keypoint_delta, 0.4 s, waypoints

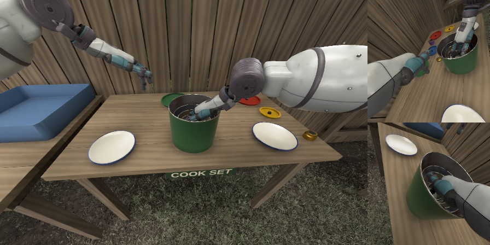R 95 354 376, 11 99 -9, -75 14 65, 0, tips 73 128 91, 28 115 155, 5 157 148. L -211 198 446, -1 100 0, -72 0 -69, 0, tips 73 -128 91, 30 -112 155, 6 -160 147. Base. Head -4 39. Camera 437, 0 63 77, 100 0 0

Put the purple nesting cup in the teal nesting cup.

R502427499500501501500501501t500501500i501504500m500500500 L500500500t500500500i500500500m500500500 B500500500
